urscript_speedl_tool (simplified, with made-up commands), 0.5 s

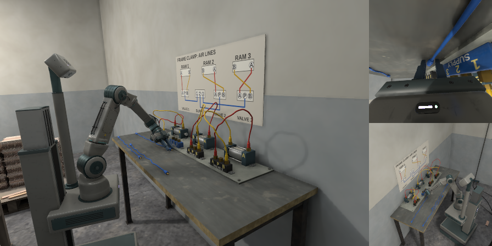R -115 414 1282, 57 70 -44, 61 -1 79, 24. Base. Camera 429, -1 20 98, 100 4 0

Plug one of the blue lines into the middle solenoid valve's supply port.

speedl(in_tool([0.000, 0.000, 0.000, 0.00, 0.00, 0.00]), a=5)
rq_move(255)
set_base([0.000, 0.000, 0.000])
